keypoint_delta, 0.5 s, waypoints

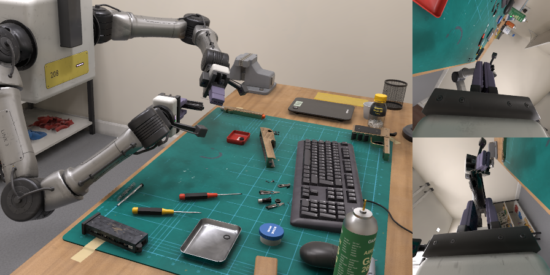R -53 404 1172, 34 0 94, 0 100 0, 20. L 52 424 1307, 4 41 -91, 29 -88 -38, 1. Base. Camera 554, 2 38 92, 100 -5 0

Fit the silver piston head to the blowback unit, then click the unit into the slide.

R500500500500511499499489499 L522528450433398491445413476 B500500500
